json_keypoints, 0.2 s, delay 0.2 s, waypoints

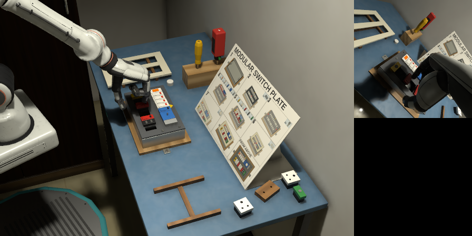R 463 -153 114, -7 -15 -99, 99 -14 -5, 39, tips 22 25 177, 22 108 178, 9 61 105, -14 57 94, -30 55 84. Base. Camera -160 -1231 1155, 45 59 -67, 79 -61 -1
{"arm": {"points": [471.3, -135.5, 232.5, 434.2, -148.8, 115.5, 492.1, -157.0, 112.7], "thumb": [21.5, 24.7, 176.7], "index": [21.7, 107.7, 177.9], "middle": [8.6, 61.4, 105.2], "ring": [-14.0, 56.8, 93.8], "little": [-30.3, 55.1, 84.1]}, "base": [0.0, 0.0, 0.000]}

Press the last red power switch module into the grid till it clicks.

{"arm": {"points": [465.1, -150.0, 232.6, 428.6, -150.5, 114.5, 487.4, -156.9, 111.3], "thumb": [21.6, 24.0, 176.7], "index": [21.9, 108.0, 177.9], "middle": [8.6, 61.5, 105.4], "ring": [-14.0, 56.7, 93.8], "little": [-30.1, 55.4, 84.0]}}
